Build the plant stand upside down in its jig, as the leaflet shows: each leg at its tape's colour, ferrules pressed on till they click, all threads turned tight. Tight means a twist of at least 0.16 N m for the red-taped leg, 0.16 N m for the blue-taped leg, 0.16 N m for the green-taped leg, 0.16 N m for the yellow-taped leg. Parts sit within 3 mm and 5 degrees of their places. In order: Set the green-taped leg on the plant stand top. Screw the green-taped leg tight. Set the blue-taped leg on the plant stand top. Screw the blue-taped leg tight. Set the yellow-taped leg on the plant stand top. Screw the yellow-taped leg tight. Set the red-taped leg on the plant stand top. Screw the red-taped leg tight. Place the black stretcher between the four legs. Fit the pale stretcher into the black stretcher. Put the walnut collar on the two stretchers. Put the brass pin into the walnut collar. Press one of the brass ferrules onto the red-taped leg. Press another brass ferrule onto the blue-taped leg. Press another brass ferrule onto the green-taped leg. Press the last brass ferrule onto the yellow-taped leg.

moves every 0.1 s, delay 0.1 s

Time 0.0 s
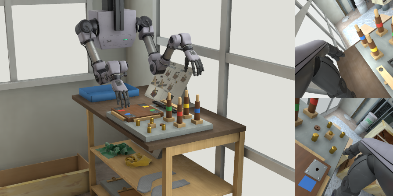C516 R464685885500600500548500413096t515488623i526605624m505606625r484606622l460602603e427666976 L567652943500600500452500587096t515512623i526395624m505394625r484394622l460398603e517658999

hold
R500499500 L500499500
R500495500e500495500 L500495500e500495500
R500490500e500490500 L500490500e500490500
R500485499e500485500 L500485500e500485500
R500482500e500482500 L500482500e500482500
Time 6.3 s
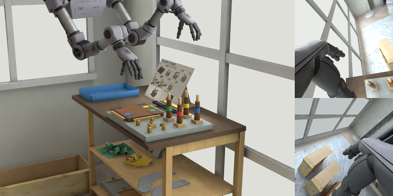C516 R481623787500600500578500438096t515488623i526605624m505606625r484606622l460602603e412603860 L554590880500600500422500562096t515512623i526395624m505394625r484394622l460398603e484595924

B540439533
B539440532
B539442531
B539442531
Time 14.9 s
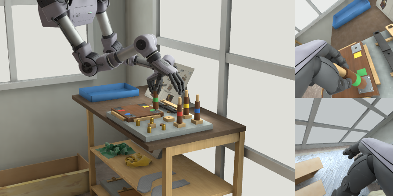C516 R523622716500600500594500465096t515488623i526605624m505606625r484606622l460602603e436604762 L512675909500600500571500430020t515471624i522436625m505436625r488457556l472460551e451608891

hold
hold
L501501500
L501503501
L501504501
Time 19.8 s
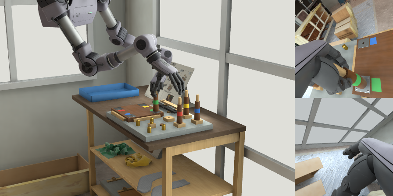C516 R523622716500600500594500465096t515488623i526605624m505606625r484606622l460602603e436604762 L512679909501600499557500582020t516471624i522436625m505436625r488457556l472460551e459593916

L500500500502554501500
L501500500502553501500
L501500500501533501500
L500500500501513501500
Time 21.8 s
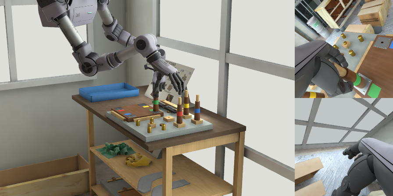C516 R523622716500600500594500465096t515488623i526605624m505606625r484606622l460602603e436604762 L512679909499600502493498600035t515478624i523428625m505429625r489459563l473462557e448586928

L499500500500455499500
L499500500500460498500
L499500499500463498500
L500499499500466498500
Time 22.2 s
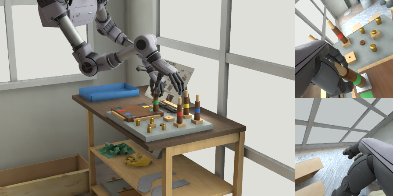C516 R523622716500600500594500465096t515488623i526605624m505606625r484606622l460602603e436604762 L512679909498600501432498573035t515478624i523428625m505429625r489460566l473463559e435580934

L500499498500467498500
L500500498500467499500
L500500498500465499500
L501500499501464498500
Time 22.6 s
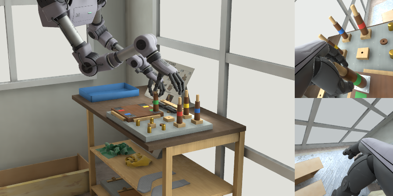C516 R523622716500600500594500465096t515488623i526605624m505606625r484606622l460602603e436604762 L512679909498600500405498533035t515478624i523428625m505429625r489460566l473463559e423586929

L500501499501461499500
L500501499501453499500
L500500499501446499500
L501500499501444499500
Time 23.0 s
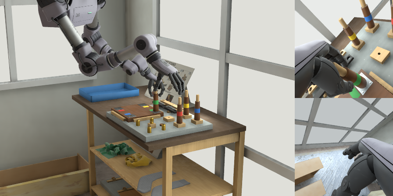C516 R523622716500600500594500465096t515488623i526605624m505606625r484606622l460602603e436604762 L512679909499600499404499473035t515478624i523428625m505429625r489460566l473463559e416595917

L501500500501445500500
L501500500501445500500
L500499500502443501500
L500499499502442501500
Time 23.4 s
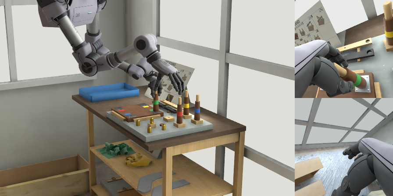C516 R523622716500600500594500465096t515488623i526605624m505606625r484606622l460602603e436604762 L512679909500600499444499417035t515478624i523428625m505429625r489460566l473463559e422606901

L501499499501443501500
L500500499501444501500
L500499500501456501500
L500498500501478502500
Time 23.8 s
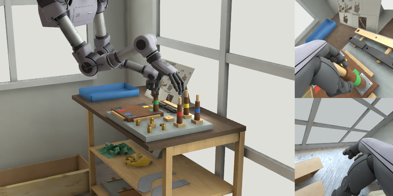C516 R523622716500600500594500465096t515488623i526605624m505606625r484606622l460602603e436604762 L512679909501600499533499406035t515478624i523428625m505429625r489460566l473463559e441610890

hold
hold
hold
Lt500497500i500504500m500503500
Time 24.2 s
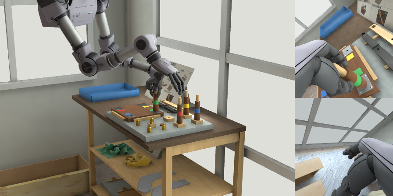C516 R523622716500600500594500465096t515488623i526605624m505606625r484606622l460602603e436604762 L512679909499600500551501414035t515478624i523428625m505429625r489460566l473463559e446610889

Lt500494500i500505500m500507500
L500501500500501500500t500491500i500505500m500505500
Lt500496500i500505500m500505500
L500500500500502500500t500502500i500505500m500504500
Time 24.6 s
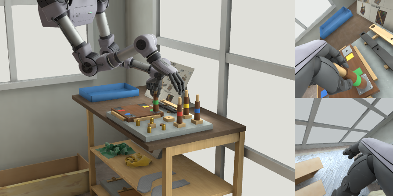C516 R523622716500600500594500465096t515488623i526605624m505606625r484606622l460602603e436604762 L512679909499600500550501413025t515473624i522433625m505434625r489460566l473463559e446610889

L500500500500503500500t501493498i500504499m500503499r500500499
L500500500500511500500t501482495i499507498m500506497r500500497l500500498
L500500500500522500500t502475492i499510497m500509496
L500500500500537499500i499511496r500500497l500500497
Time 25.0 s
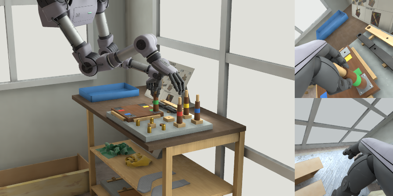C516 R523622716500600500594500465096t515488623i526605624m505606625r484606622l460602603e436604762 L512679909499600500539501408021t515471624i522435626m505436625r489460564l473463558e444610889

L500500501500549499500t502477492i499513496m500511496r500500497
L500500501500556500500l500500498
L500500501500556500500i499512496r500500497l500500498
L500500501499556499500
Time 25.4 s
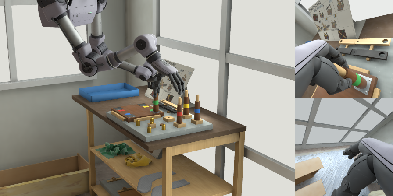C516 R523622716500600500594500465096t515488623i526605624m505606625r484606622l460602603e436604762 L512679909499600501470500405020t515471624i522436625m505437625r489460560l473463556e429609895

L500500501499558499500r500499497l500499498
L500500500499557499500
L500500500499557500500
L500500500499550500500r500499499l500499498
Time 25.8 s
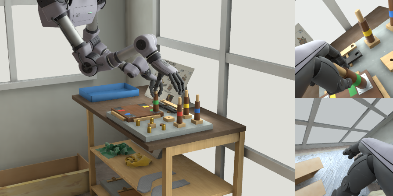C516 R523623716500600500594500465096t515488623i526605624m505606625r484606622l460602603e436603762 L512679909499600501409500458020t515471624i522436625m505437625r488459557l473462553e417600911

L500500501499543499500
L500500501499539499500
L500500501499537500500r500499499l500499499
L500500501499535500500
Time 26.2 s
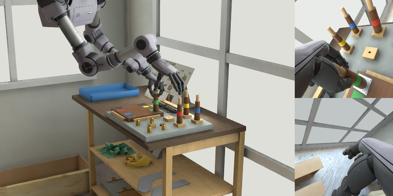C516 R523622716500600500594500465096t515488623i526605624m505606625r484606622l460602603e436604762 L512679909500600501401500514020t515471624i522436625m505437625r488458557l473461552e419590924

L500500501500534500500
L500500501500534501500
L500500500500533501500
L500500500499534501500
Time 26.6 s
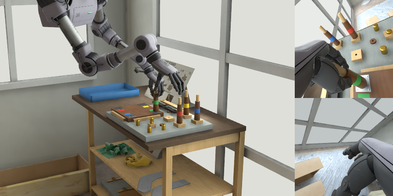C516 R523622716500600500594500465096t515488623i526605624m505606625r484606622l460602603e436603762 L512679909500600501423500564020t516471624i522435625m505437625r488457556l472460551e429582933

L501500500499540501500
L501500500499549501500
L501500500499555501500
L501500500500556501500
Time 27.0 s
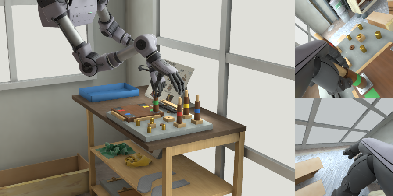C516 R523623716500600500594500465096t515488623i526605624m505606625r484606622l460602603e436604762 L512679909501600500476500597020t516471624i522435625m505437625r488457556l472460551e442582932

L500500500500556501500
L500500500500557501500t500477492
L500500500501557502500
L500500500502556502500
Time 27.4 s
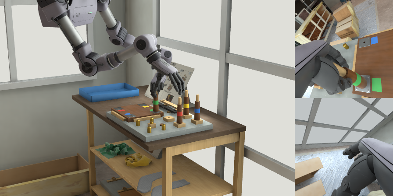C516 R523622716500600500594500465096t515488623i526605624m505606625r484606622l460602603e436604762 L512679909502600499556500583020t515471624i522435625m505437625r488457556l472460551e457592918

L501500499501556501500
L500500499501557501500
L500500499502544501500
L500500499502523501500
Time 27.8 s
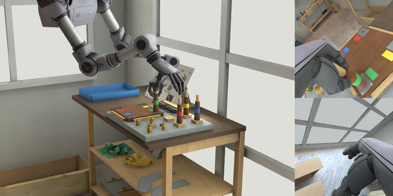C516 R523622716500600500594500465096t515488623i526605624m505606625r484606622l460602603e436604762 L512679909501600499598500518020t515471624i522435625m505436625r488457556l472460551e465600901

hold
hold
hold
L500500500500499500500t501488497i500506498m500506498
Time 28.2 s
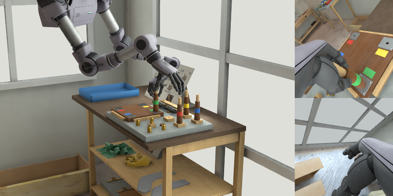C516 R523622716500600500594500465096t515488623i526605624m505606625r484606622l460602603e436604762 L512679909500600500600500506020t515471624i522435625m505436625r488457556l472460551e464602897

L500500500500495500500t500499500i500501500m500501500
L500500500500485500500t500501500i500499500m500499500
L500500499500473500500
L500500500500459500500t500500499i500499500m500499500
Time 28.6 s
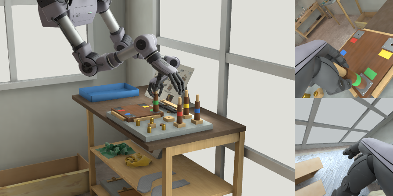C516 R523622716500600500594500465096t515488623i526605624m505606625r484606622l460602603e436604762 L512679909500600500599500516023t514473624i522434625m505435626r488457556l472460551e465601899

L500500501500449500500t501500500i500499500m500499500
L499499501500445500500t501504500i500495500m500495500
L499499500499444499500t501505501i501494500m500494500r500502505l500501504
L499499500499443499500t500504500i500497500r500503506l501502505
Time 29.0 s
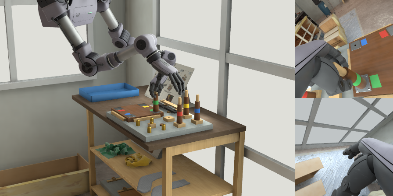C516 R523622716500600500594500465096t515488623i526605624m505606625r484606622l460602603e436604762 L512679909500600501559499581029t515475624i523430625m505432625r488457556l472460551e462595911

L500499501499444499500m500498500r500502507l501502506
L500499500499444499500r500501505l500501504
L499500500499445499500r500500504l500500503
L499500500499449499500l500500502
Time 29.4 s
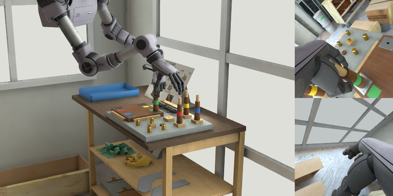C516 R523622716500600500594500465096t515488623i526605624m505606625r484606622l460602603e436604761 L512679909499600502482498598034t515478624i523429625m505429625r489460564l473463558e447586928

L499500500499455499500
L500500500500459499500
L499500499500463499500
L500500498500466498500
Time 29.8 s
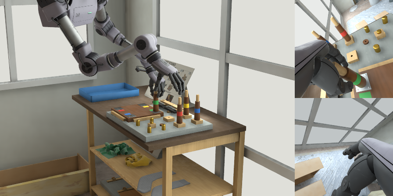C516 R523622716500600500594500465096t515488623i526605624m505606625r484606622l460602603e436604762 L512679909498600501426498567034t515478624i523429625m505429625r489460566l473463559e434580934

L500500499500466498500
L500500498500466498500
L500500498501466498500
L500500499501465499500
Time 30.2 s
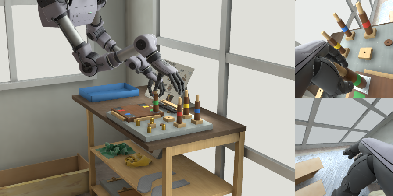C516 R523622716500600500594500465096t515488623i526605624m505606625r484606622l460602603e436604762 L512679909499600499403499524034t515478624i523429625m505429625r489460566l473463559e422587928

L500500499501458499500
L501500500501450499500
L501501499501446499500
L501500500501445500500
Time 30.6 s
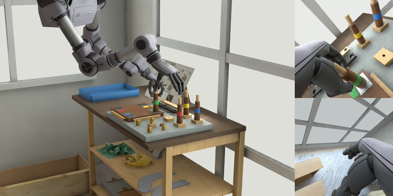C516 R523623716500600500594500465096t515488623i526605624m505606625r484606622l460602603e436604762 L512679909499600499405499469034t515478624i523429625m505429625r489460566l473463559e416596916

L500500500501444500500
L500499500502443500500
L500499499502445501500
L501500499501445501500
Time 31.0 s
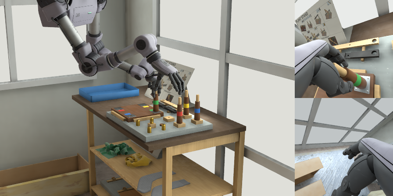C516 R523622716500600500594500465096t515488623i526605624m505606625r484606622l460602603e436604762 L512679909500600499457499410034t515478624i523429625m505429625r489460566l473463559e423607900

L500500499501444501500
L500499499501446501500
L500499500501462501500
L500499501501485502500
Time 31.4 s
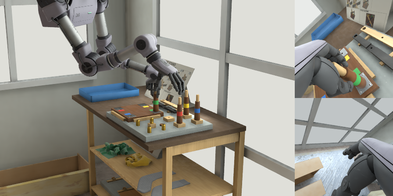C516 R523622716500600500594500465096t515488623i526605624m505606625r484606622l460602603e436604762 L512679909501600500542499409034t515478624i523429625m505429625r489460566l473463559e441610890

L499500500
hold
L500500500500500500500
hold
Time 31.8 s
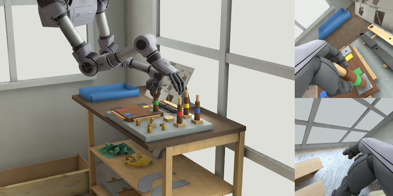C516 R523622716500600500594500465096t515488623i526605624m505606625r484606622l460602603e436604762 L512679909500600500548501412034t515478624i523429625m505429625r489460566l473463559e445610889

Lt500498501i500503500m500503500
Lt500495501i500505500m500505500
Lt500491500i500505500m500505500
L500500500500501500500t500494500i499505500m500505500
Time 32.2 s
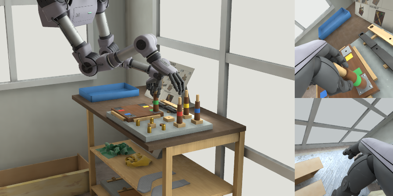C516 R523622716500600500594500465096t515488623i526605624m505606625r484606622l460602603e436604762 L512679909500600500548501412030t515476625i522431625m505431625r489460566l473463559e445610889

Lt500499500i500505500m500505500
L500500500500502500500t501493498i500504499m500503499
L500500500500506500500t502483495i499507498m500506497r500500497l500500498
L500500500500514500500t503474491i499510496m500509495
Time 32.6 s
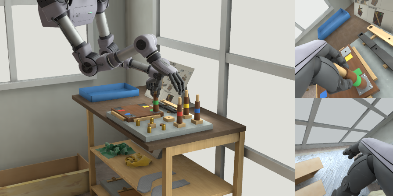C516 R523622716500600500594500465096t515488623i526605624m505606625r484606622l460602603e436604762 L512679909500600500546501411022t515472625i522435626m505436625r489460566l473463559e445610889

L500500500500526500500i499511496r500500497l500500497
L500500501500541500500t502478493i499512497r500500497
L500499501500551500500t501481494i499511497m500508497l500500498
L500499501500555499500t501478493i499512497m500509497r500500497l500500498
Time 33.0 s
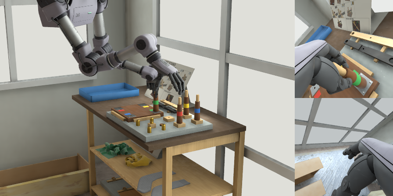C516 R523622716500600500594500465096t515488623i526605624m505606625r484606622l460602603e436604762 L512679909499600500501500400020t515471624i522435625m505436624r489460561l473463556e436610891

L500500501499557499500t502476491i499513496m500510496r500499497l500500498
L500500501499557499500l500499498
L500499501500557499500r500499498l500499498
L500499500500556499500r500499498l500499498
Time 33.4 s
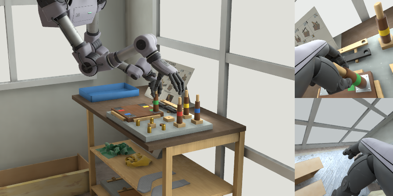C516 R523622716500600500594500465096t515488623i526605624m505606625r484606622l460602603e436603762 L512680909499600501427500431020t515471624i522435625m505436625r488459558l473462553e419604904

L500500500499554500500
L500499500499548500500
L500499500499542499500t502476492r500499499l500499499
L501499500499539500500
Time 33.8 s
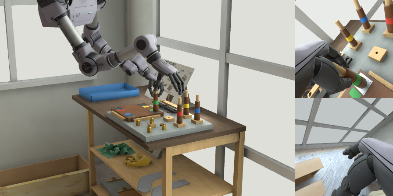C516 R523622716500600500594500465096t515488623i526605624m505606625r484606622l460602603e436604762 L512680909500600501400500498020t515471624i522435625m505436625r488458556l473461552e417593920

L501499501499536500500
L501500501499533500500
L500500501500533501500
L500500500500534501500
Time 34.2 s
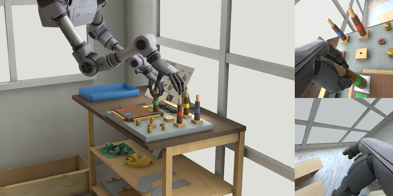C516 R523622716500600500594500465096t515488623i526605624m505606625r484606622l460602603e436603762 L512680909501600500412501548020t515471624i522435625m505436625r488457555l472460551e424585930

L500500500500535501500
L500500500499535501500
L501500500499542501500
L501499500500550501500
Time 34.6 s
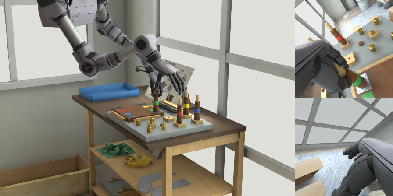C516 R523622716500600500594500465096t515488623i526605624m505606625r484606622l460602603e436604762 L512680909501600501441500581020t515471624i522435625m505436625r488457555l472460551e437580934

L501499499500555501500
L501500499500557501500
L500500499500558501500
L500500499500557502500
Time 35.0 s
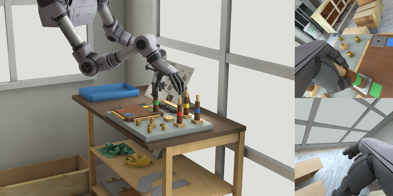C516 R523623716500600500594500465096t515488623i526605624m505606625r484606622l460602603e436604762 L512680909501600500513500599020t515471624i522435625m505436625r488457555l472460551e451588925

L500500499501557502500
L500500499501558501500
L500500499501558501500
L500500499502555501500
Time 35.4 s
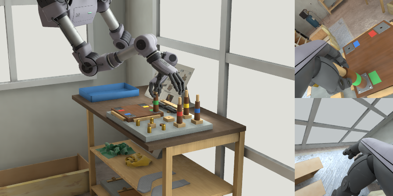C516 R523622716500600500594500465096t515488623i526605624m505606625r484606622l460602603e436604762 L512680909501600498588500548020t515471624i522435625m505436625r488457555l472460551e463597908

L500499499502537501500
L500499499502517501500
hold
Lt501481494i499511497m500507498l500499499
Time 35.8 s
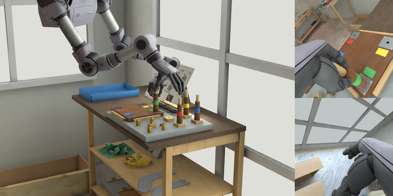C516 R523622716500600500594500465096t515488623i526605624m505606625r484606622l460602603e436604762 L512680909500600499600500506020t515471624i522435625m505436625r488457555l472460551e464602897

Lt500486496i499508498m500505499
L499499500500499500500t500494498i500504499m500502499l500500501
L499500500500497500500t501500500i500500499m500500499l500501501
L500500500500487500500t501500500i500499500
L500500500500475500500t500499500m500499500
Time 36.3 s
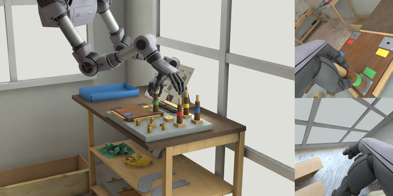C516 R523622716500600500594500465096t515488623i526605624m505606625r484606622l460602603e436604762 L512680909500600500600500507022t515472624i522435626m505436625r488457555l472460551e464602897

L500500501500462500500t500500499i500499500m500499500
L499499501500452500500t500501500i500498500m500497500
L499499501500447500500t500505500i501495500m500494500r500501502l500501501
L499499501500444500500r500501505l500501504
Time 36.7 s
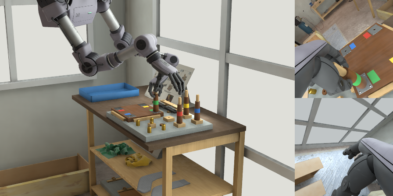C516 R523622716500600500594500465096t515488623i526605624m505606625r484606622l460602603e436604762 L512680909500600501583500555026t515474624i522432625m505434625r488457555l472461551e464597906

L500500500499443499500t500503500r500501505l500501505
L500500500499444499500r500501505l500501505
L499499500499445499500r500501505l500501504
L500499500499445499500m500500501r500501505
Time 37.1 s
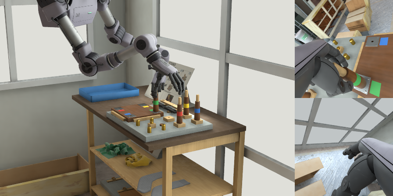C516 R523622716500600500594500465096t515488623i526605624m505606625r484606622l460602603e436604762 L512680909500600502526499597034t515478624i523428626m505429625r488459560l473462556e452589923

L499500500499449499500
L499501500499454499500l500500501
L499500500500457499500
L499500500500462498500
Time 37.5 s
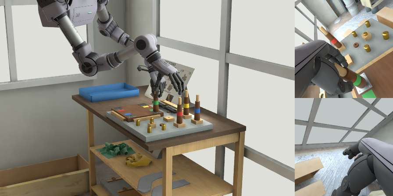C516 R523622716500600500594500465096t515488623i526605624m505606625r484606622l460602603e436604762 L512680909498600501452498588035t515478624i523428626m505429626r489460566l473463559e438581934

L500500499500466498500
L500500498500466498500
L500499498500466498500
L500500498500466498500
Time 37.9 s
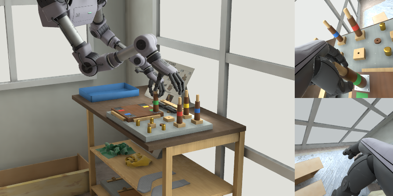C516 R523622716500600500594500465096t515488623i526605624m505606625r484606622l460602603e436604762 L512680909498600500410498544034t515478624i523428626m505429626r489460566l473463560e425585930

L500500499501466499500
L500501499501459499500
L500500499501451499500
L500500499501446499500
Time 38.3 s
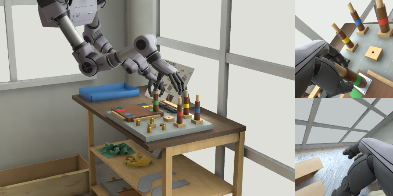C516 R523622716500600500594500465096t515488623i526605624m505606625r484606622l460602603e436604762 L512679909499600500400499493034t515478624i523428626m505429626r489460566l473463560e417593921

L501500499501445499500
L501500500501445500500
L501500500501445500500
L501499499501444500500
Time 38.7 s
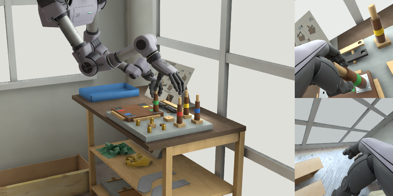C516 R523622716500600500594500465096t515488623i526605624m505606625r484606622l460602603e436604762 L512680909500600499435499424034t515478624i523428626m505429626r489460566l473463560e419604905

L500500499501445501500
L500500500501445501500
L500499500501445502500
L500499500501461502500
